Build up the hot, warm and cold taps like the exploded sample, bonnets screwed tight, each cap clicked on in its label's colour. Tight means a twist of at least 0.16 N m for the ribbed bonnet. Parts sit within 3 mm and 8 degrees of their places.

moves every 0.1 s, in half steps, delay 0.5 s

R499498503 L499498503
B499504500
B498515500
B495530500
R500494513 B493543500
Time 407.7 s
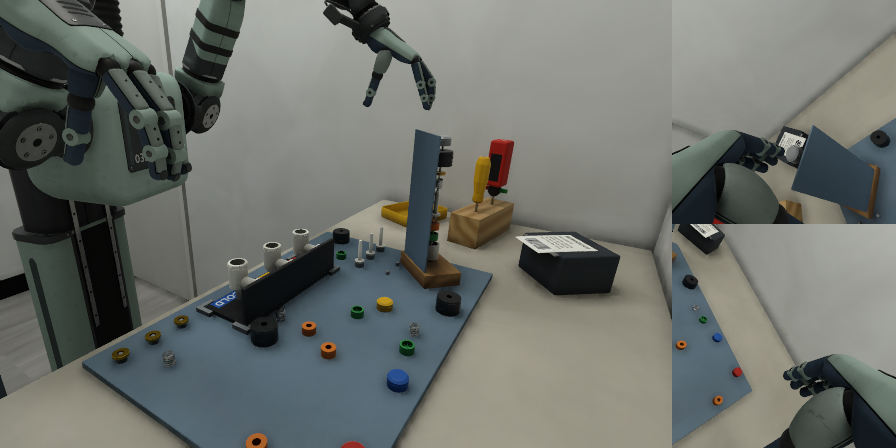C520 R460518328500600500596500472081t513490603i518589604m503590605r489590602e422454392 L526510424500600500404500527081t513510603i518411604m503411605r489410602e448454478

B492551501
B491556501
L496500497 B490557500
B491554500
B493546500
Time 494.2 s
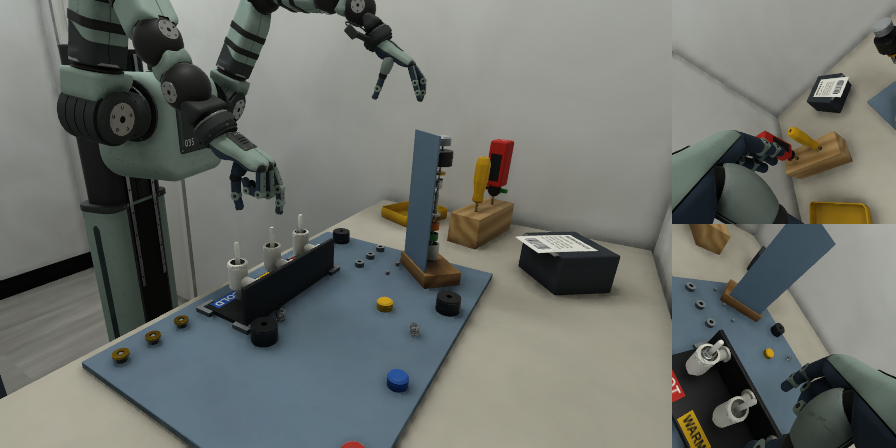C520 R467550396503600499595497468034t513508604i513573605m505537563r492534555e409447429 L535510483500600500404499527081t513510603i518411604m503411605r489410602e454453533

R468588464498504496500t500499500i500499500m499500500r500500501e559572399
R479590479498504496500t500499500e540578402
R487576491m500500501e517566419
R493554499
R497526504
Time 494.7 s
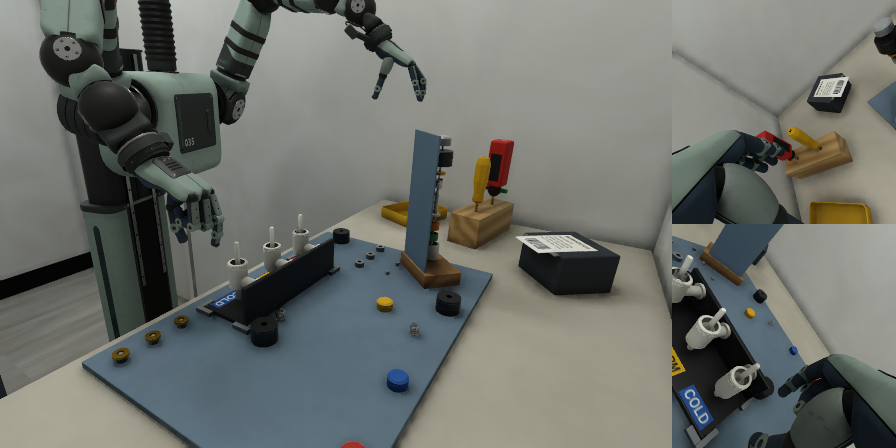C520 R452558377506600498594493465027t513513604i513568605m506537562r492534555e412452413 L535510483500600500404500527081t513510603i518411604m503411605r489410602e454453533

R500506504
hold
R499498503
hold
Re484498494
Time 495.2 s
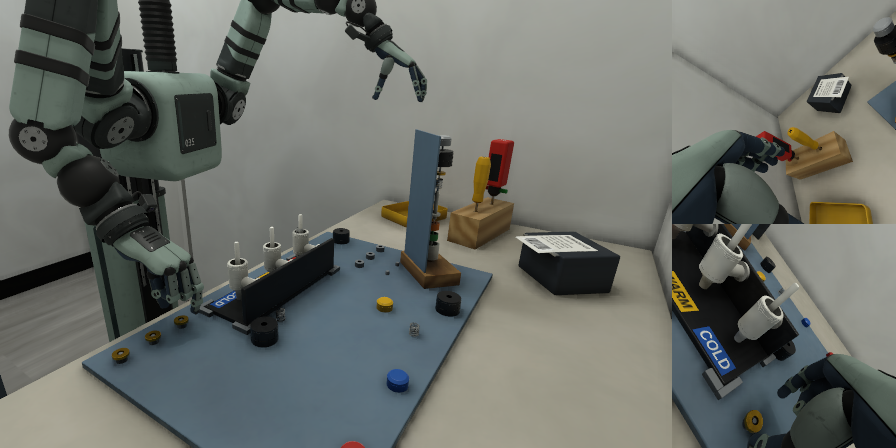C520 R446579371508600497593492463026t513512604i513566605m505537562r492534556e420469390 L535510483500600500404499527081t513510603i518411604m503411605r489410602e454453533

Re469494490
R499498503t500502500i500499500e464496490
R497506504t500505500i500496500e476504487
R497514504t500508500i500492500
R498516501t500510500i500490500
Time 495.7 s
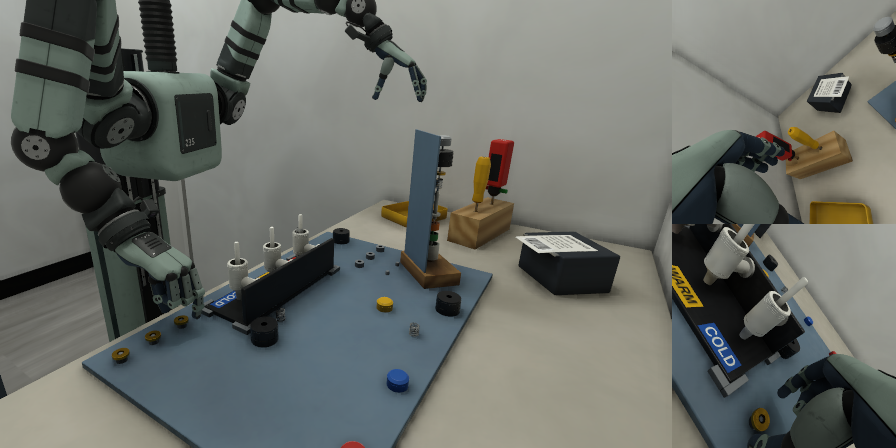C520 R447580371508600497592492463027t513512604i513566605m505537562r492534556e420470389 L535510483499600500404499527081t513510603i518411604m503411605r489410602e454453533

R498514501t500510500i500489500
R498508501t500503499i500496499m500500499r500500499
Rt500499500i500499500m500500501
Rt500499500i500499500m500500501
Rt500505499i500494499m500500499
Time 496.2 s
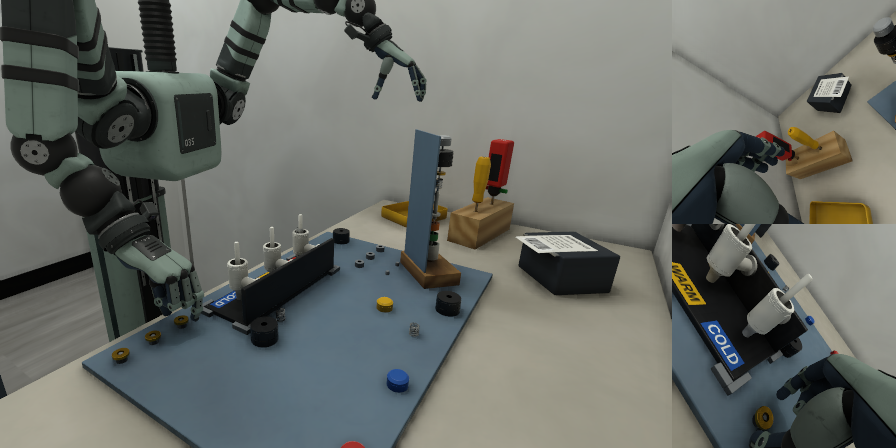C520 R446582372508600497593491463021t513516604i513563605m505537562r492534556e413470386 L535510483500600500404500527081t513510603i518411604m503411605r489410602e454453533

Rt501507498i501492498m500500497r500500497
Rt500499500i500501500m500500499r500500501
Rt500503499i500497499r500500501
Rt500506499i501494499m500500498r500501499
Rr500500497
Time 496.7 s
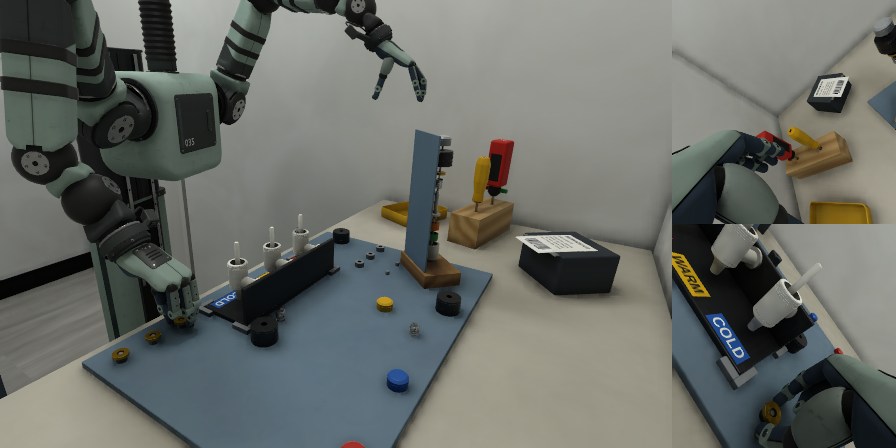C520 R446584371508600497592492463011t513522604i513555605m505537563r492534555e413472384 L535510483500600500404499527081t513510603i518411604m503411605r489410602e454453533

Rm500500497
R499482503t500507499i500494498m500500497r500500498
R499460503r500500498
R504432505m500500497r500500498
R511412510500498500500e488430581
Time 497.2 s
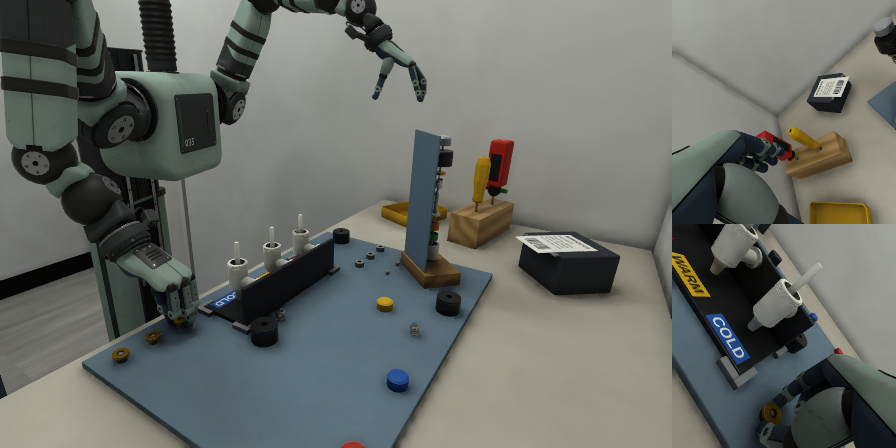C520 R446584371508600497592492463008t513524604i513552605m505537561r492534555e413472384 L535510483500600500404499527081t513510603i518411604m503411605r489410602e454453533

R527404516500496500500t501507498m500500498r500501498e493432596
R542410522500496500500e509444604
R558424534e526460603
R572440545500496500500e535476596
R576458557e541488591
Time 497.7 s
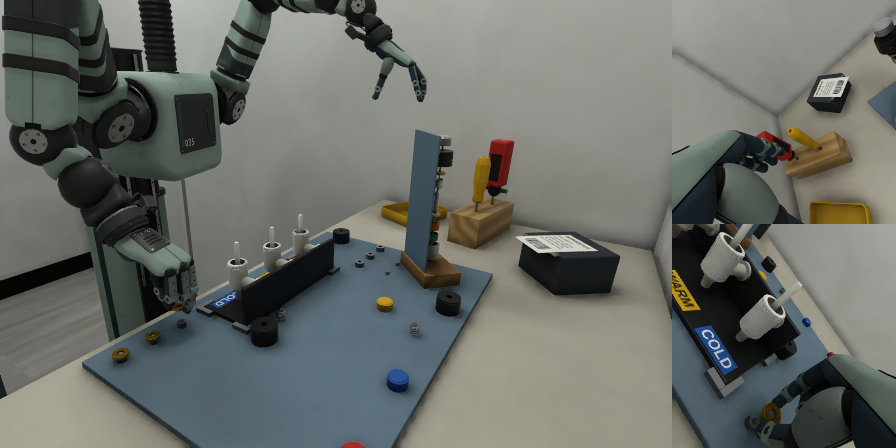C520 R447576371508600497593491463007t512524604i513552605m505537556r492534551e413465391 L535510483500600500404499527081t513510603i518411604m503411605r489410602e454453533

R574470567498496501500e542498589
R568482574e539504588
R564488583500496500500e536512589
R557496588e521512583
R549500590500496500500e500506562
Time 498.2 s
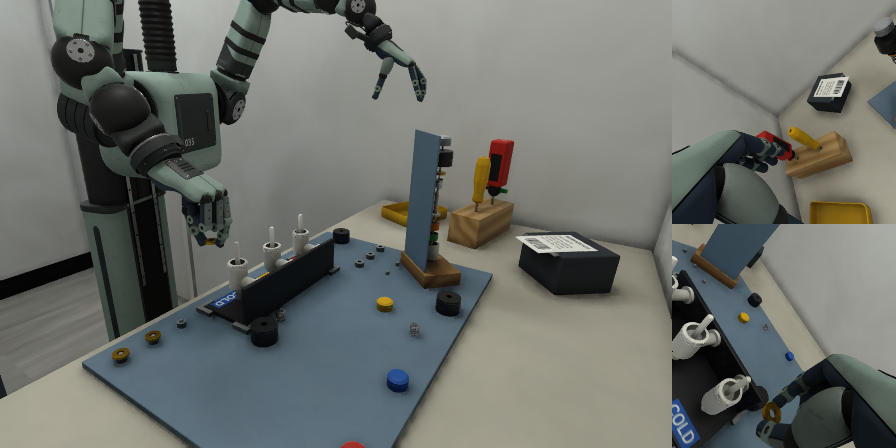C520 R463553381508600497594491467007t513525604i513552605m505537554r492535549e418451423 L535510483499600500404499527081t513510603i518411604m503411605r489410602e454453533

R536504585e488500541
R524508575e489498527
R514510553e497500512
R506510531e504502503
R502508513e505502497
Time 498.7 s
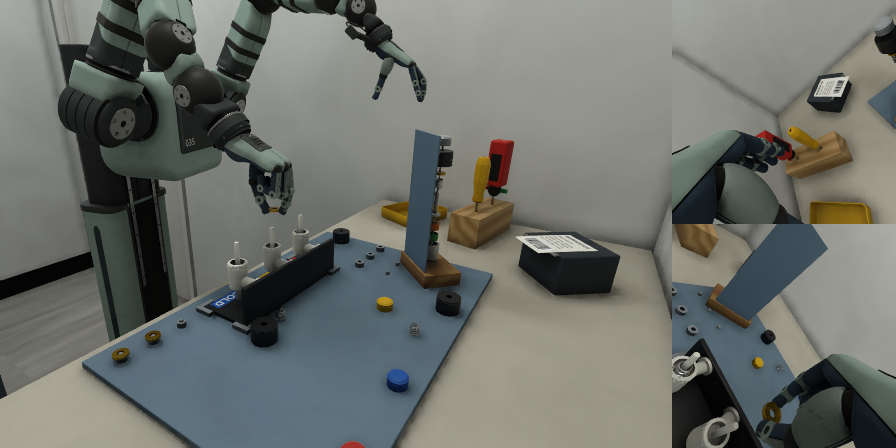C520 R479550400508600497595492470007t513525604i513553605m505537554r492535549e424452443 L535510483499600500404499527081t513510603i518411604m503411605r489410602e454453533

hold
hold
R496498502
hold
R497508499502500499500
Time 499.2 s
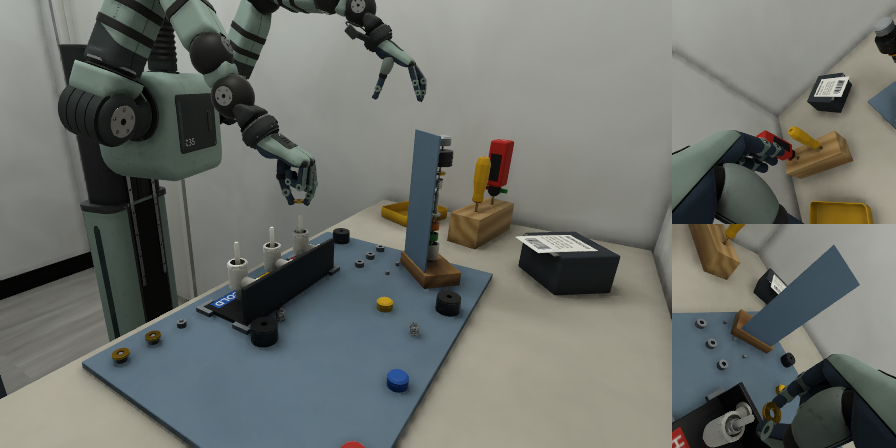C520 R486553418508600497595492471007t513525604i513553605m505537554r492535549e422452450 L535510484500600500404499527081t513510603i518411604m503411605r489410602e454453533

R499520498504500500500e517502465
R499524498505500502500e517502461
R499520498e514504469
R498520501e515506475
R496522502e520508477
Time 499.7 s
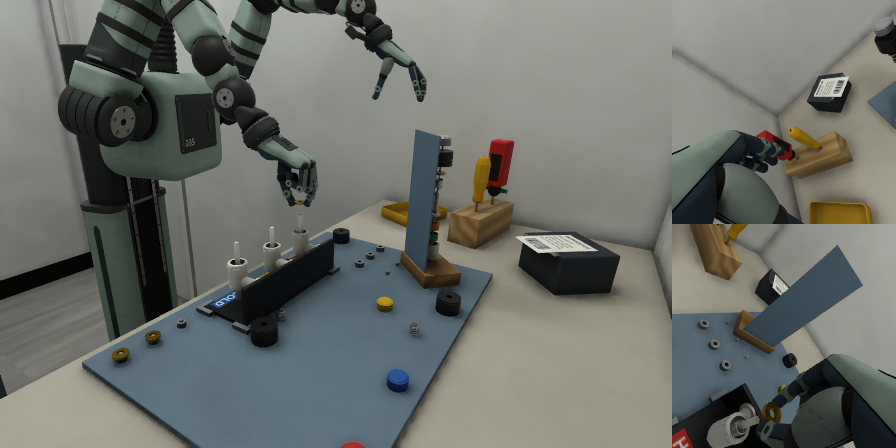C520 R486553418508600498595492471007t513525604i513553605m505537554r492535549e422452450 L535510483499600500404499527081t513510603i518411604m503411605r489410602e454453533

R496524502e522510476
R498524501e522510476
R499518498
hold
R498502501
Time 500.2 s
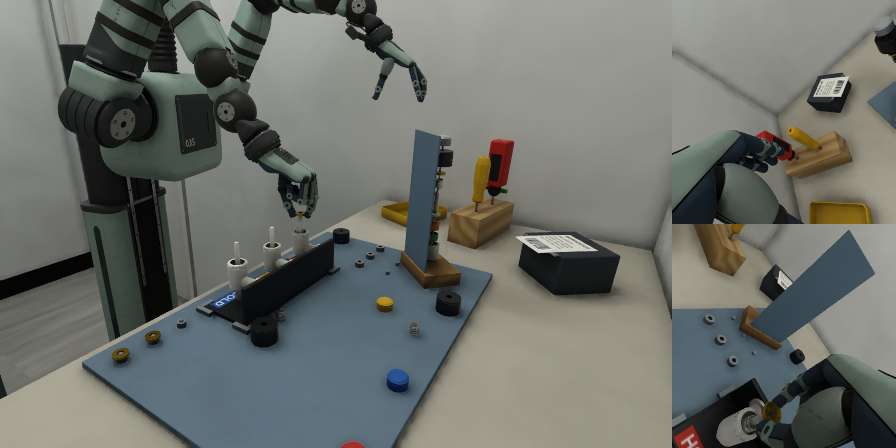C520 R486559418507600500595493471007t513525604i513552605m505537554r492535549e426453442 L535510483499600500404499527081t513510603i518411604m503411605r489410602e454453533

hold
hold
R498498501
Rt500505499r500501499
Rt500502500i500498500
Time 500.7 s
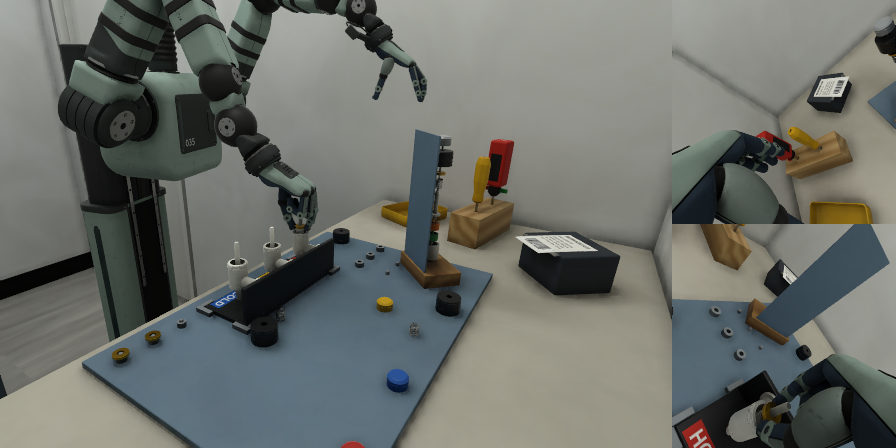C520 R486564417507600500595493471007t513525604i513553605m505537554r492535549e430455438 L535510483499600500404499527081t513510603i518411604m503411605r489410602e454453533

R498500501t500499500i500501500r500499500
Rr500499501
Rt500499500i500501500
Ri500501500
Rt500498500i500502500
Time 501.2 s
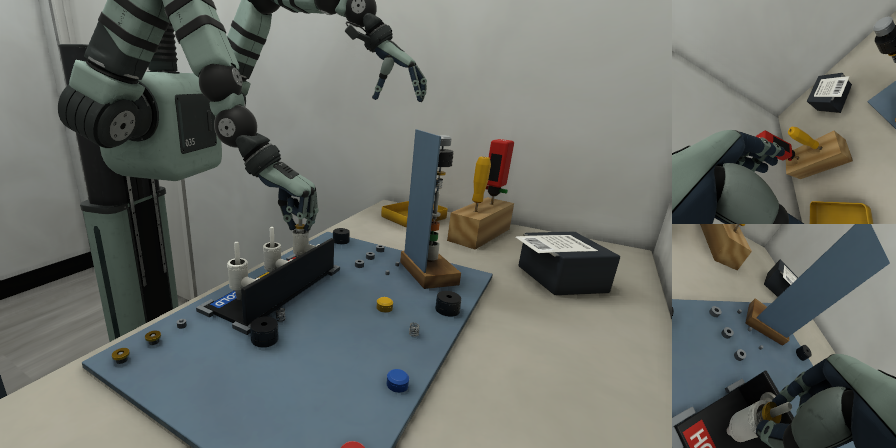C520 R486565418507600500595493471007t513524604i513552605m505537554r492535548e430455438 L535510483499600500404499527081t513510603i518411604m503411605r489410602e454453533

R498482501t500494500i500506500m500500502r500500501
R497462499t500491500i500510500m500501503r500499504
R492454479500496500500t500489500i500512500m500500505r500499505
R489458452500490500500t500488500i500512500m500500505
R488470437500478500500m500499504r500500503
R489482434501468502500i500505500m500500503
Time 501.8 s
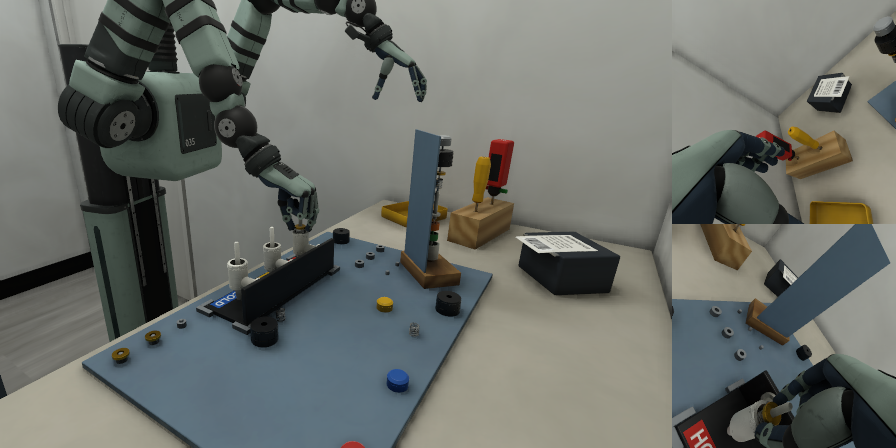C520 R486564418507600500595493471011t512522604i513555605m505537555r492535549e430455438 L535510483499600500404499527081t513510603i518411604m503411605r489410602e454453533

R487488435501464502500
R488490437499464503500
R489490439498464501500
R490492441498464501500
R489496439499464503500
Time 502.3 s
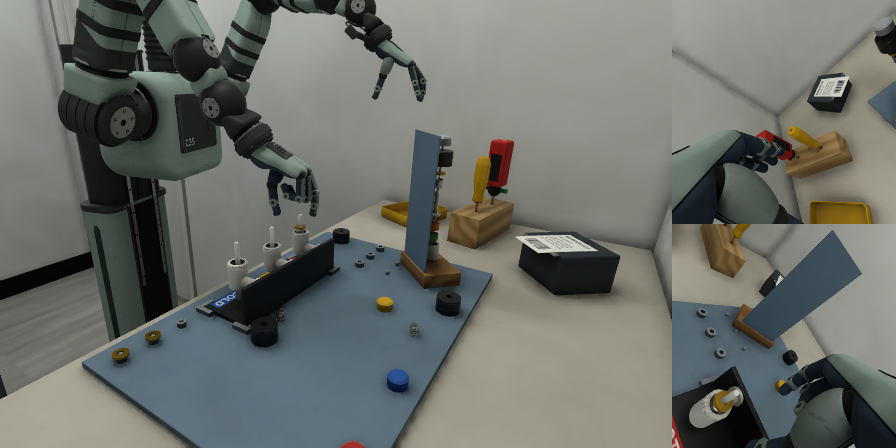C520 R484555407507600501598493482034t512507605i513571605m505536561r492534555e419451428 L535510484500600500404500527081t513510603i518411604m503411605r489410602e454453533

R489500439499464503500
R489506439498464501500
R488514442498464501500
R490522445498464501500
R490532451496464502500
